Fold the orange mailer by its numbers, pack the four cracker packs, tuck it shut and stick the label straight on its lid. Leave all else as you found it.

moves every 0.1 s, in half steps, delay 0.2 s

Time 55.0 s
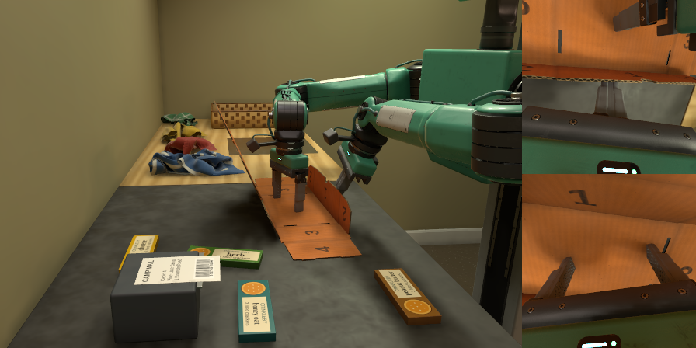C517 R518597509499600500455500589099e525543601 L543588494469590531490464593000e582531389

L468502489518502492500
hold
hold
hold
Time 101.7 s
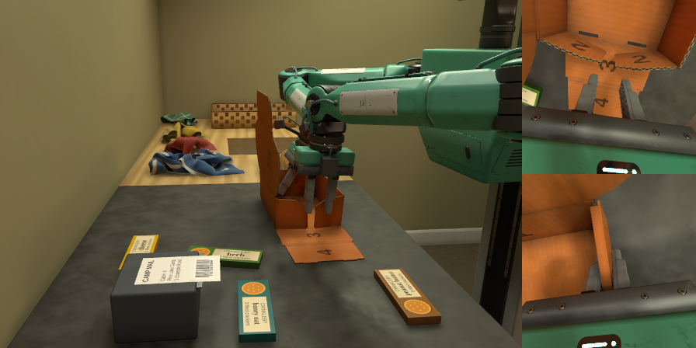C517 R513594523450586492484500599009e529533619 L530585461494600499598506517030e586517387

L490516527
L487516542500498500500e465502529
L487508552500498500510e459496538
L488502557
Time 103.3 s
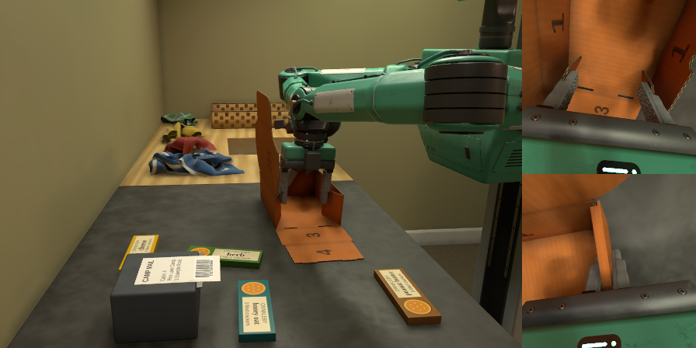C517 R513594523450586492484500599009e529534619 L525588483495600500598505518082e570518403

L521496419500500500461
L523496409500492500500
L522496417500484500500
L516498442500474498500
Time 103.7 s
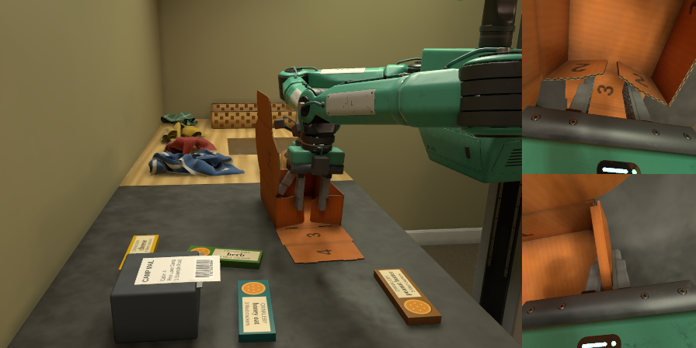C517 R513594523450586492484500599009e529533619 L528588469494600500598506519040e578517394

L513498468503466496500
L510498482503462496500e515498489
L510498482502460498504e514494491
L510498482502460498500
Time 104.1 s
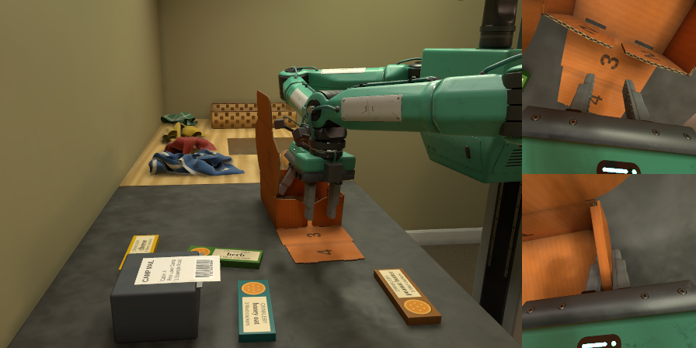C517 R513594523450586492484500599009e529533619 L531587458496600500592504539040e588519385

L510500482502460498500
L510500482502462498500
L510500482503462496505
L510498482503462496500
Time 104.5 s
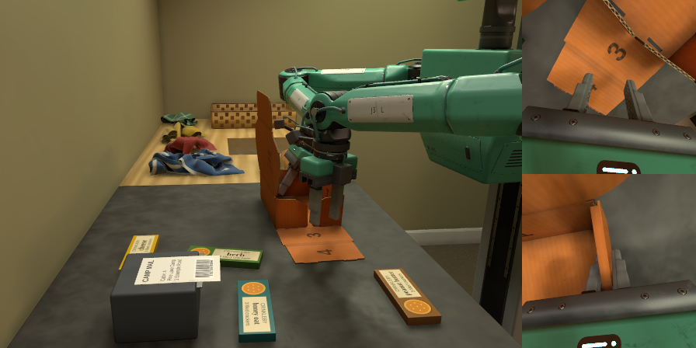C517 R513594523450586492484500599009e529534619 L533587454497600501577502564044e592518382

L510498482502460498504
L508500481502460498500
L506504481502462498508
L502506482502462498500e512500492
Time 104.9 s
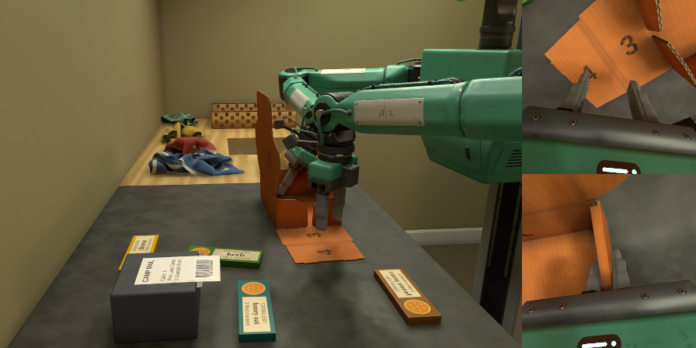C517 R513594523450586492484500599009e529534619 L535587450498600502556500583053e595519380

L499508484502462498507e509500494
L497510483503462496500e505504497
L497512485503462496508
L497510485502460498500
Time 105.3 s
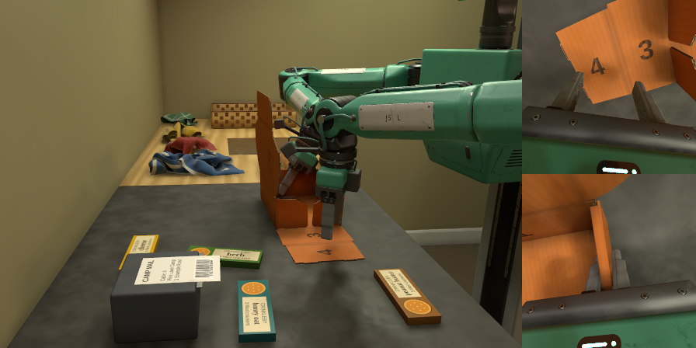C517 R513594523450586492484500599009e529534619 L535589446499600503531497595068e598519378

L497510485502462498504
L499508487502468498500
L500506490502476500500
L501502494500488500500
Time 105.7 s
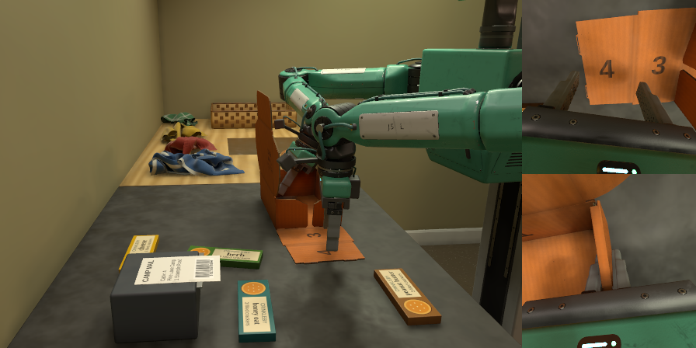C517 R513594523450586492484500599009e529533619 L534592443500600505504495600080e600521377

L500500498500496500500
hold
L502498502
L502500502
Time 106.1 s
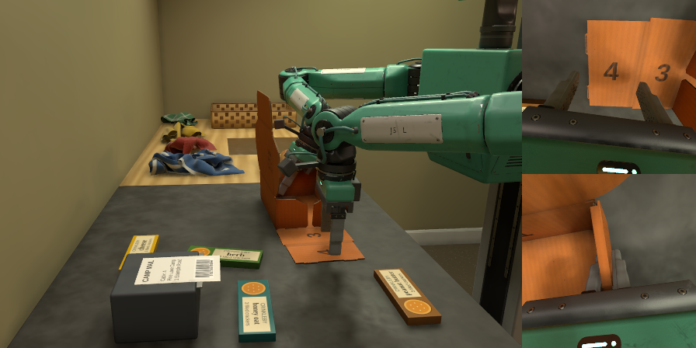C517 R513594523450586492484500599009e529533619 L534593441499600505495495600080e601522376

L502512502500502500500
L501524504
L501528504498502500500
L501524506
L500514510e489502506
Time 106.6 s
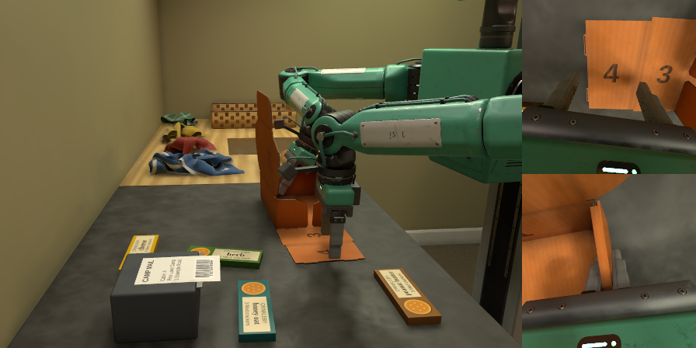C517 R513594523450586492484500599009e529533619 L534595442499600505496495600080e601523376

L499504514e489496506
L498502518
R500506502 L498500520502500500500
L499496516504500501500
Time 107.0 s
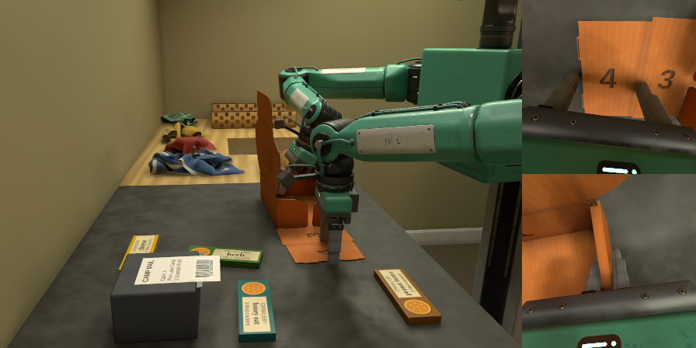C517 R513594523450586492484500599009e529533619 L534598443499600504497496600080e599524377

L501490513506502501500
L502486511506502501500
L502482511507502504500
L500482510509500516500
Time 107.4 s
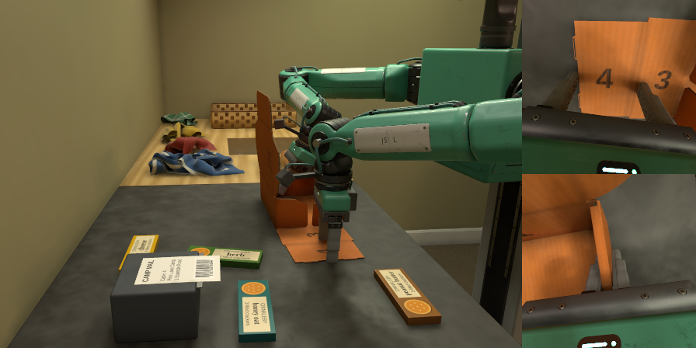C517 R513594524450586493484499599009e529533619 L533598444500600504496496600082e598523378

L500480510510498531500
L500478510511496535500
L500478510515494534500
L498478510524488523500
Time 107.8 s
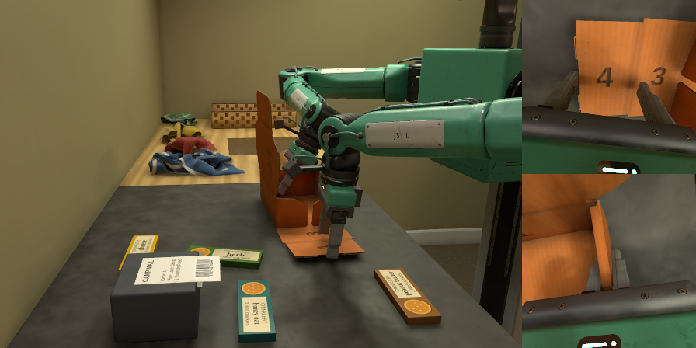C517 R513594524450586493484499599009e529533619 L533595445489599508496492600081e603523375

L496476509530484512500
L494474509536484505500
Re499506494 L496476509538488504500e542508486
L498476508538494506500
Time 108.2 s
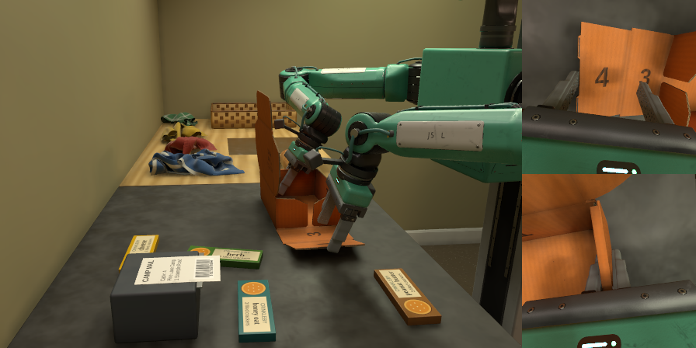C517 R513594524450586492484499599009e529533619 L533590445471594519490477597081e614526370

L499474506538498506500
L498472508538502504500
L499470512535504501497
L498466518526508495500
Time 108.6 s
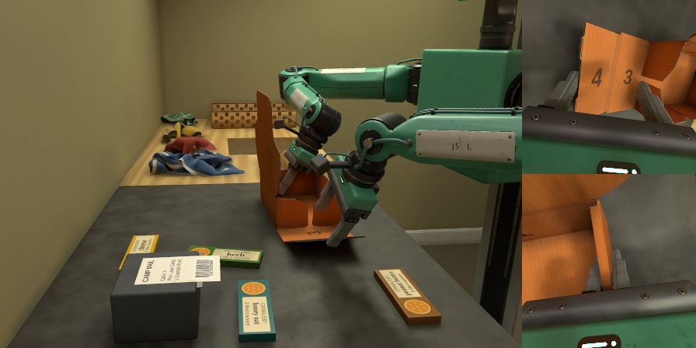C517 R513594524450586492484499599009e529533619 L532586446467585540485453587080e623528367

L497460526519512490491
L496456538508514483500
L494454548500516480494
Re499506496 L493454552497514483500e430474524
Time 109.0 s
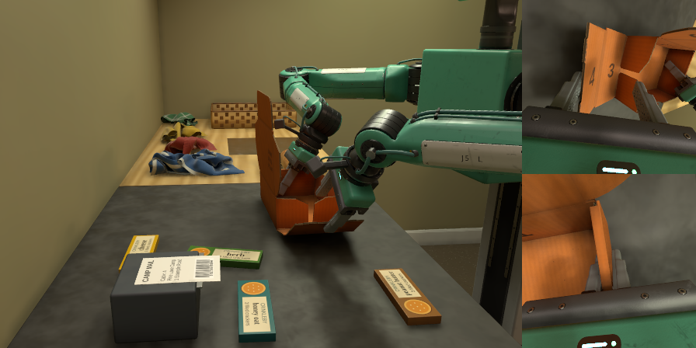C517 R513594524450586492484499599009e529533619 L531579449472577558487438577068e624529367

L493456554497510487496e438472524
L494462556495506493500e444474525
L494468560497504495497
L493474562496502497500
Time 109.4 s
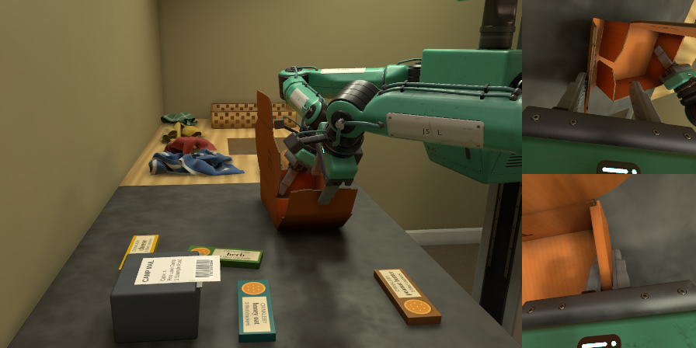C517 R513594523450586492484500599009e529533619 L530570459487580559487440579059e611525371

L492480560496500499500
L496488540
L500496508
L509502459504500501500
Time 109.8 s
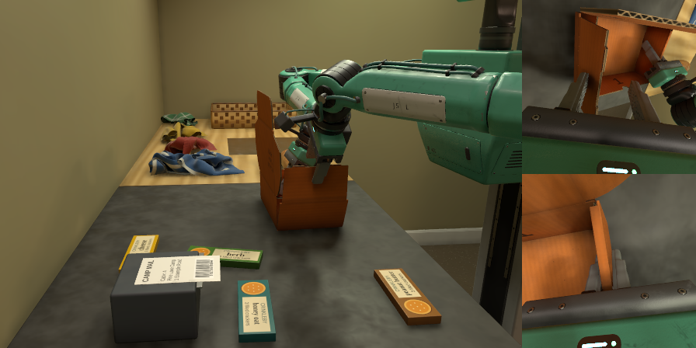C517 R513594523450586492483500599009e529533619 L528565471490582557486442581056e601521376

L514508421508500502496e562520466
L517514399510500502500e575526463
L517518399510500502490e576524467
L516526403
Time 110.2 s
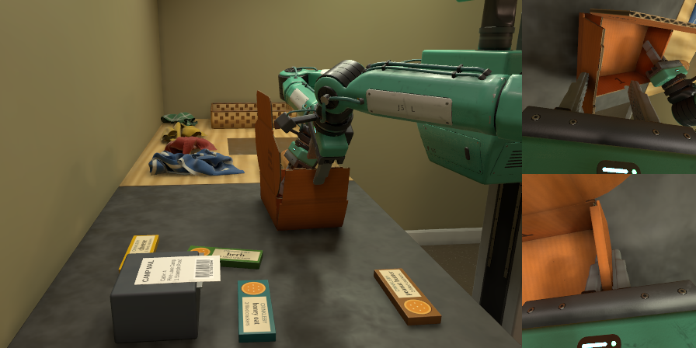C517 R513594523450586492483500599009e529533619 L529565465489581558487441579052e606522373

L515534407502500500474
L515550419496500499500
L512566431492500498479
L509564449492500498500
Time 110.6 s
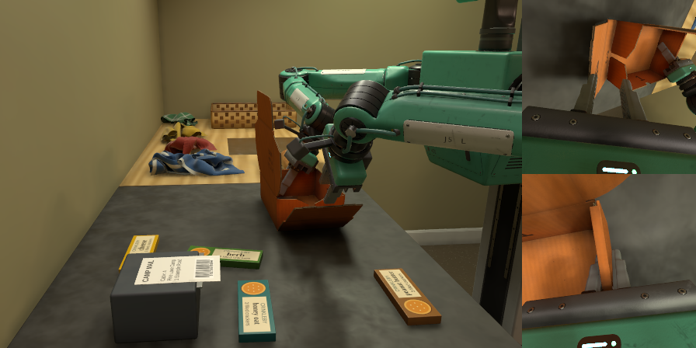C517 R513594523450586492483500599009e529534619 L532570444489577562487437576021e621527368

L505548464492500498500e509504498
L504526482
hold
L502500500
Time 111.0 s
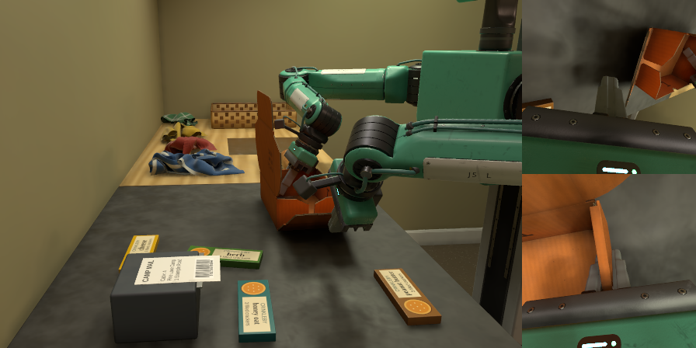C517 R513594523450586492483500599009e529533619 L534583432489580558487441579000e626530366

hold
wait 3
L499496504
hold
hold
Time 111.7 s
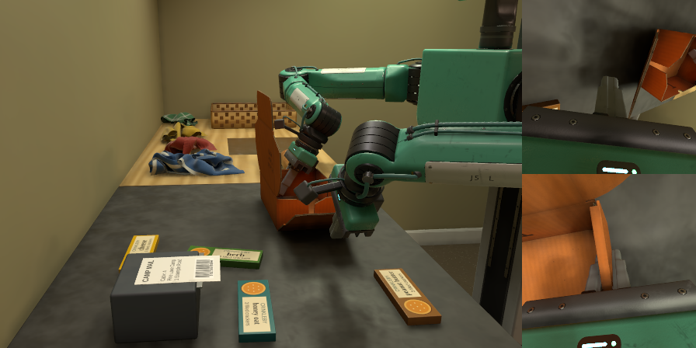C517 R513594523450586492483500599009e529533619 L535584431490581558486441580000e626530366

hold
L501500523504498501500
L500500541508498502500
L498500549510498502500
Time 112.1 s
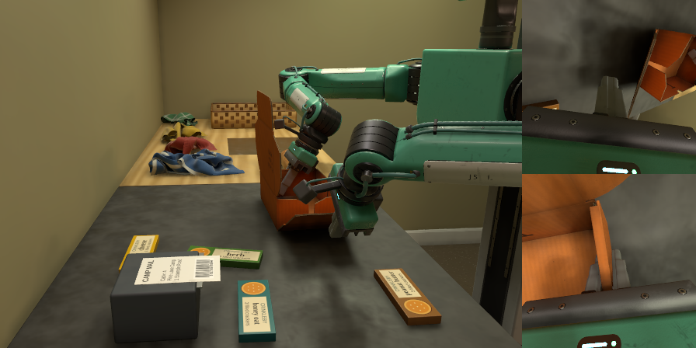C517 R513594523450586492483500599009e529533619 L534584432489581558486441580000e626530366

L495496544510498502516
L491480543514500503500
L488464547520500502539
L483464552526500503500
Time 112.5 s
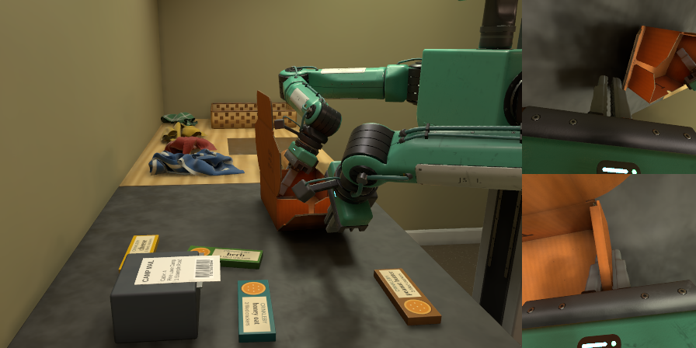C517 R513594523450586492483500599009e529533619 L533584441488577563486436575015e624531367

L480474555529500506535e474514509
L477482559529500506500
L477490561527500506515
L479496563523500505500
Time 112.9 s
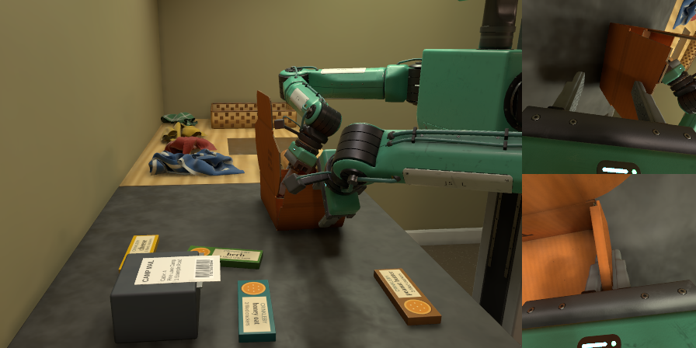C517 R513594523450586492484500599009e529533619 L529578452486563576489422562072e620533368

L481498563518500504500
L483500560509500504500
L485500554503500507500e464502515
L489502545492498509500
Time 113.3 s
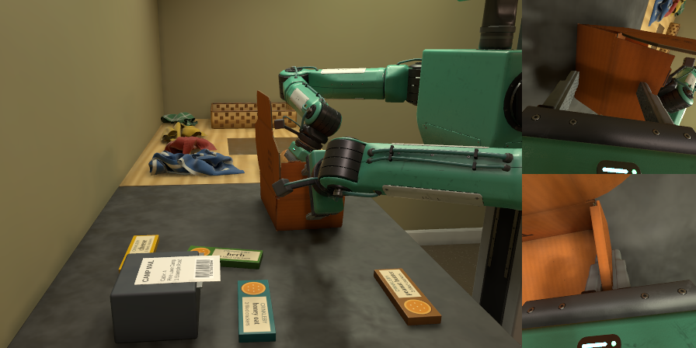C517 R513594523450586492484500599009e529533619 L525577465484550585491414550080e614539370

L490504537480498510500
L494508529470498508500
L495508522464496507495
L497510516462494506500
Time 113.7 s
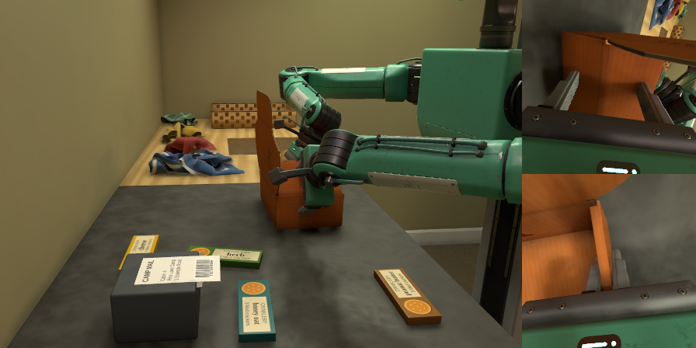C517 R513594523450586492484500599009e529533619 L522578473480556580496418557080e607537373

L498510512462494504500
L498512510461494502500
L498512508460494504495e459440528
L499512506460492504500
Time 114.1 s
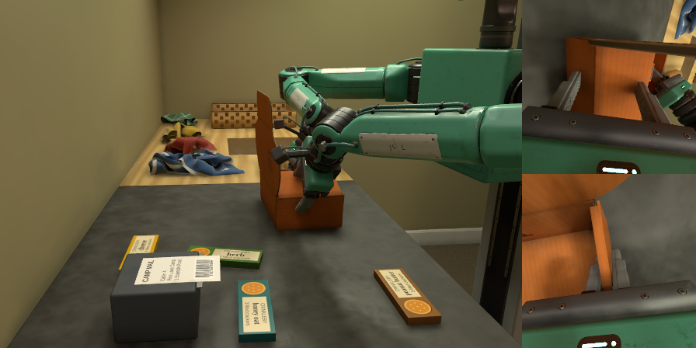C517 R513594523450586492484500599009e529533619 L521580476475574563496435576075e601526376

L499510504460492504500
L499510504460490504500
L499510504462490504495
L498512502462490504500
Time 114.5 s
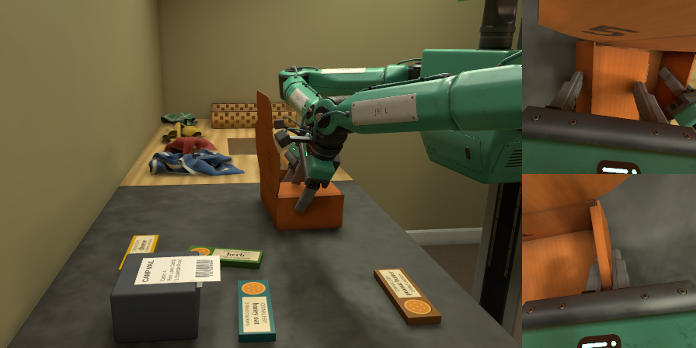C517 R513594523450586492484500599009e529533619 L521582477470587538494458591070e592515382

L498516498464490507493
L499520496465488511500e457468548
L500524492467488513482
L499528485470490516500
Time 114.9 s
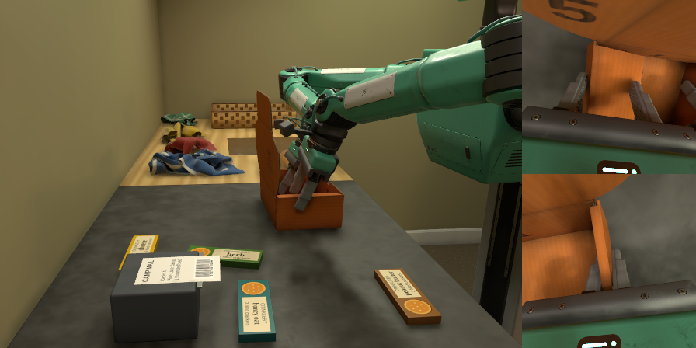C517 R513594523450586492484500599009e529533619 L520585477464593512488483598058e584507391

L501538484478492518490
L502542482488496518500
L503538484495498515500
L504522489498500510500
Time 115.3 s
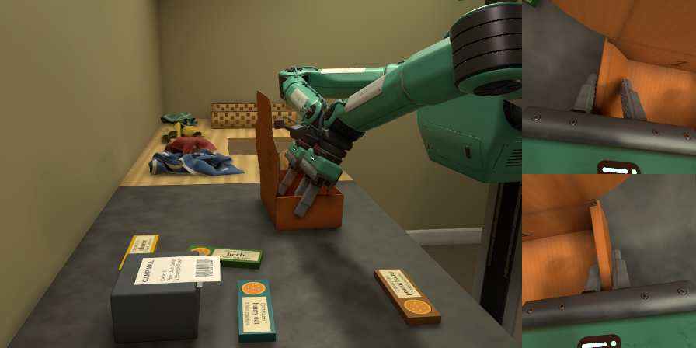C517 R513594524450586492484500599009e529533619 L520591474453588491482500598033e577504399

L504510493499500504483
L504506493
L502506488498498498490
L504506491496498497490
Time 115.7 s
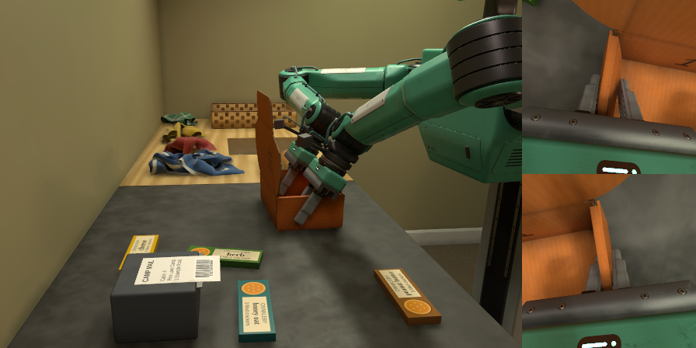C517 R513594523450586491483500599009e529533619 L520594473447584491482499598024e576507398

L504506491495498497490
L504504493495498497491
L503502495496498497492
L503502496496500497494
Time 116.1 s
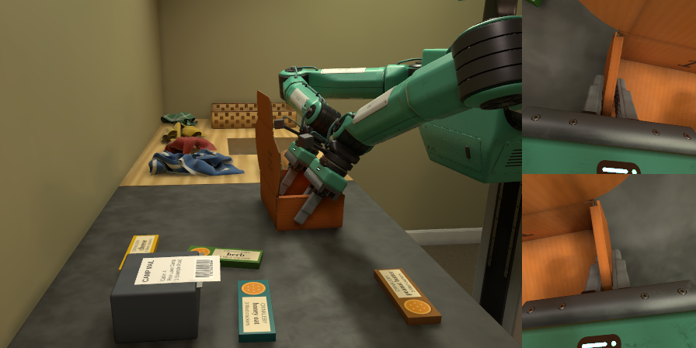C517 R513594523450586492484500599009e529533619 L520594471446584491482499598014e577508397

L502500498496500497495
L502500500498498498495
hold
L502502500500498498508e494498509
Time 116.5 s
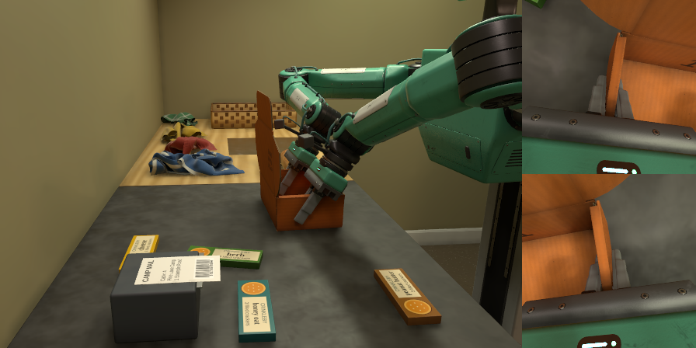C517 R513594523450586492483500599009e529533619 L520594471447584490482500598009e578507397

L500510500e495500505
L500518500
L500526500498498498508
L500532500
L500536500
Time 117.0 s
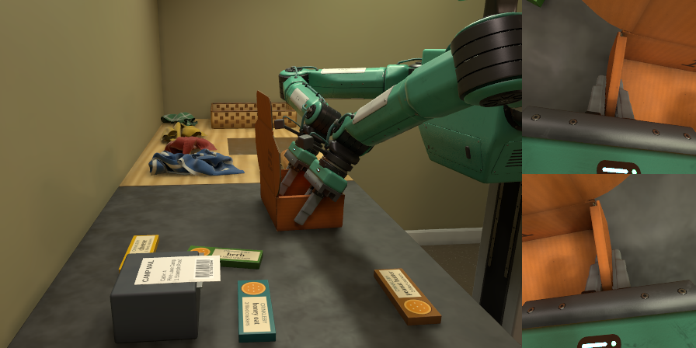C517 R513594523450586492484500599009e529533619 L520594471447584490482500598010e577507398

L498540500
L496542499
L496544499
hold
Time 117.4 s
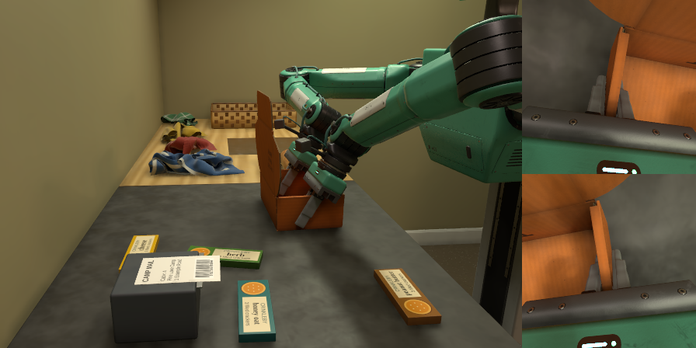C517 R513594523450586492484500599009e529533619 L521596471451587491482500598010e577508398

hold
hold
R498498500499500506510 L495526497498500512510
R496492499499500506525 L493508496498500512524e498508500
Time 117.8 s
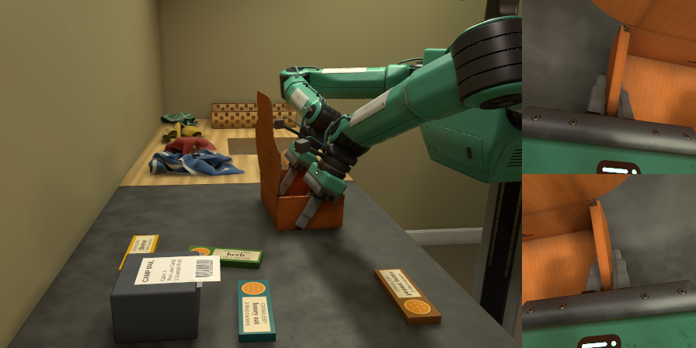C517 R513594523450586492484500599009e529533619 L521596471452587491482500598010e577508398

R496486499499498504500 L493492494e500496502
R498476502500498500503 L495474495496500509506
R506450501502500490500 L504444499498500498500
R516422501504500480504 L516418501503500484505
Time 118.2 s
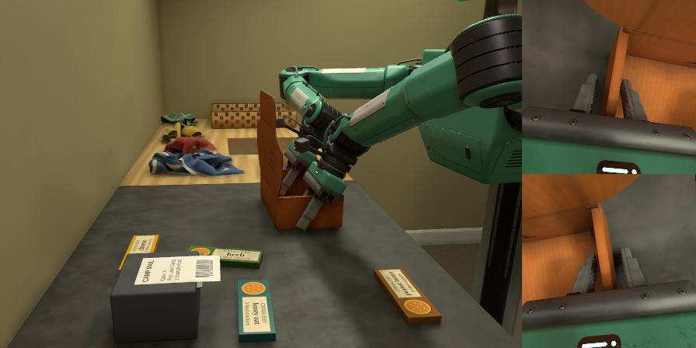C517 R513593523449586491483500599034e529533619 L521596471451587491482500598034e577507398

R520410504505498475500 L520410500505502475500e530442494
R521420508506496471507 L523420497504504472507e527452496
R520444521506492471500 L527442489502508472500
R521466535508488473508 L531466478502512472507
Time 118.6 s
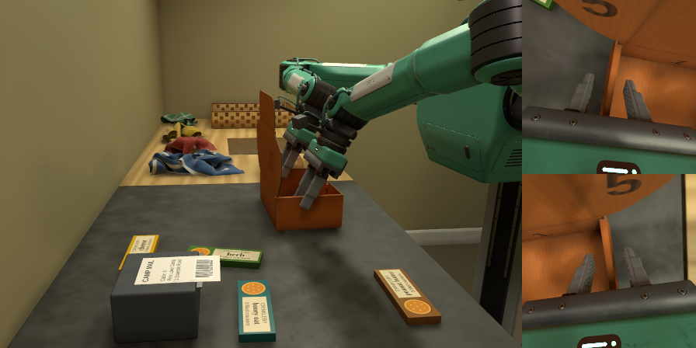C517 R515580524460591493482499598041e529525620 L523582470460591492483500598042e582498396

R522482541508484473500 L535482469502516472500
R522486541507484475504 L535486469501518474504
R519490537506486479500 L530488472501514478500
R516492530506486483500 L525492477500514482500
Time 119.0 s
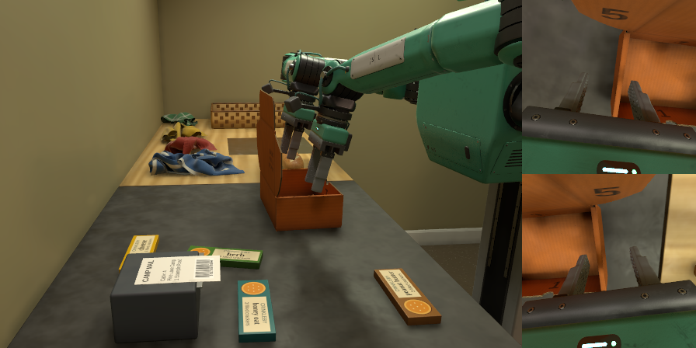C517 R519571530480598496474499597056e531521625 L528573466479598496491502600056e588495392

R522494533506478489500e511498525 L534494476499522487500
R529494539503468495506e518494532 L544494475497532493506
R534494544503462496500 L553492472499536496500
R534492544503462496500 L555492473499538496500e543506470
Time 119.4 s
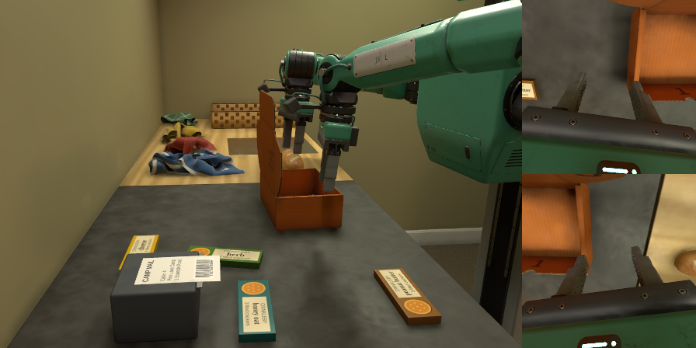C517 R522569537493600498462499592060e534521630 L534571461492600498504502600060e593496388

R532494541503462496500 L553496472499538496500
R532494541503462496505 L551496472497538495506
R532494541503462496500 L551494472497538495500
R532492541503462496500 L551494472499540496500
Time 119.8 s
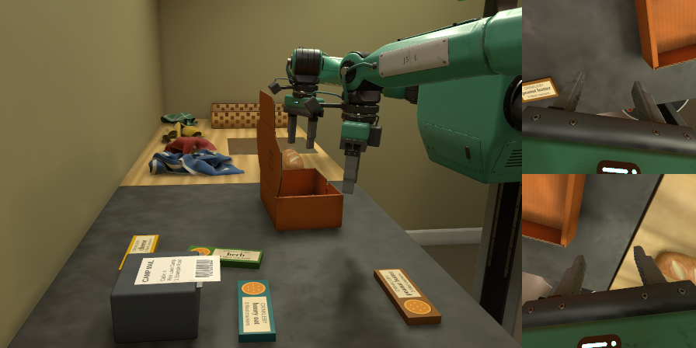C517 R529568546496600498438498578066e539521639 L545570455494600500531502595066e602498381

R532492541503462496500 L553494472499540496500
R532494541503462496505 L550494474499538496504
R527496536503468496500 L543496478499530496500e536506485
R521496527501476496500 L532496482499522496500
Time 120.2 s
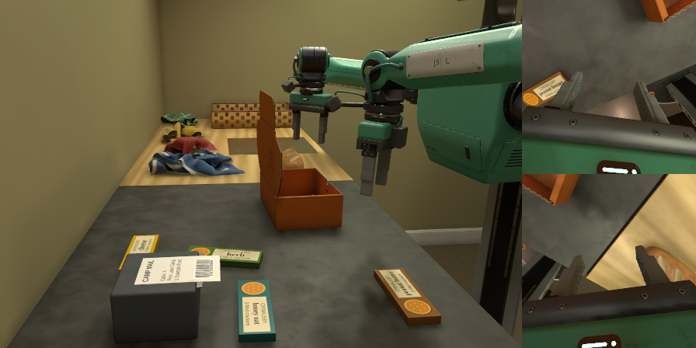C517 R536567554498600499419499558071e544521647 L556569449497600500557502582072e612501375

R511498515500488498500 L519498490498514498500
hold
hold
R502498500500500500500
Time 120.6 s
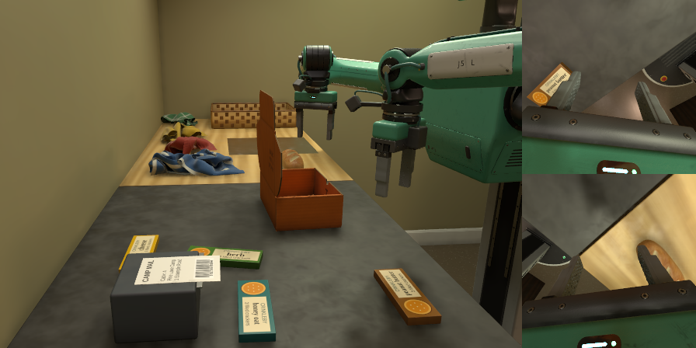C517 R540566560501600500410501543076e548522652 L563568445500600500570500571076e619503372

hold
hold
hold
R502498500
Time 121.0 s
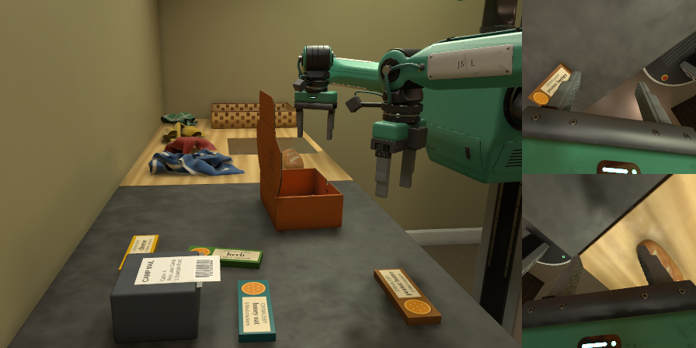C517 R540566560501600500409501542076e548522652 L562568445500600500571500571076e619503372

hold
L504498501
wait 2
R502498500 B504502499
B514509496
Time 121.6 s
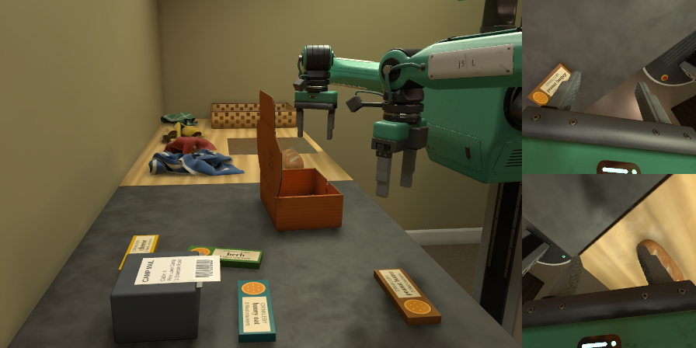C517 R540566560501600500409501543076e548522652 L563568445500600500571501571076e619503372

B528517493
L495504493 B538524491
B542526490
B539524491
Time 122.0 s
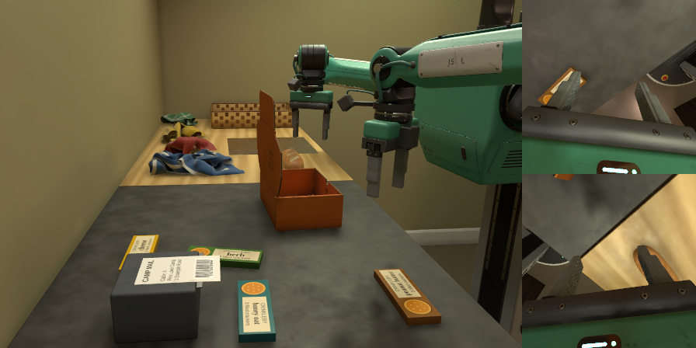C517 R534566556500600500410500544076e545522649 L556568441499600499572501570076e612503368

B528517493
B513508497
L509494508
hold
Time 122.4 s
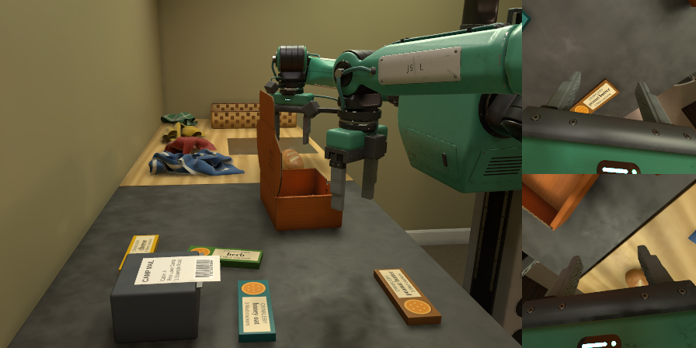C517 R521566546501600501411501546076e535522639 L540569430500600500573500568076e595503356

hold
hold
hold
hold
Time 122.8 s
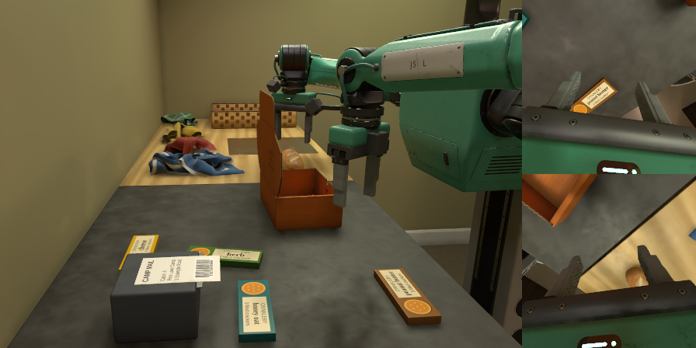C517 R523566547500600500411500546076e535522639 L541568431500600499573501568076e595503356

hold
L482500501500492500500
L454506498500482500500
L428510496500472500500
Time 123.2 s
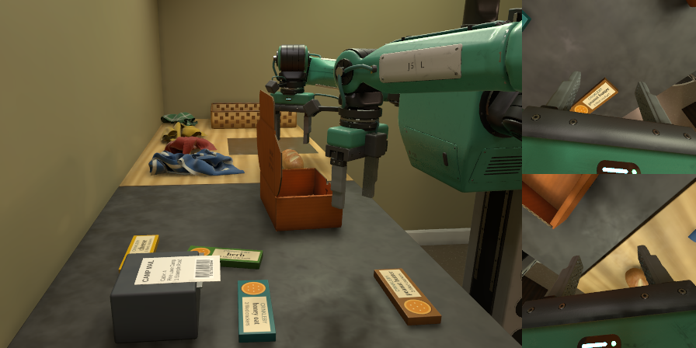C517 R522566547501600500411501546076e534522639 L541568431500600500573501568076e595503356

L414510495500466500500e447492525
L406510494500464502500e444490531
L406510494500462502500e442496533
L405510496500462502500e441498535
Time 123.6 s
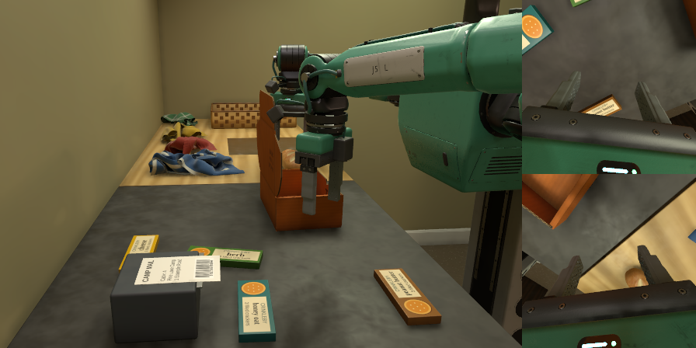C517 R522566547501600500411501546076e534522639 L525571430500600500557500582076e586502360

L405508500500462502500e438496540
L405508508500462502500e435498546
L406508516502464502500e433504549
L413526522502470502500e430514553
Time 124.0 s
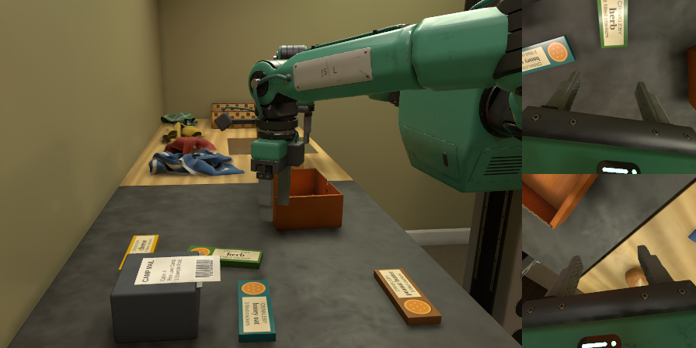C517 R522566547501600500411500546076e534522639 L505573429500600499533501595076e574501367

L421546523500478500500e434522552
L442554520
L461546516500496502500
L483528505
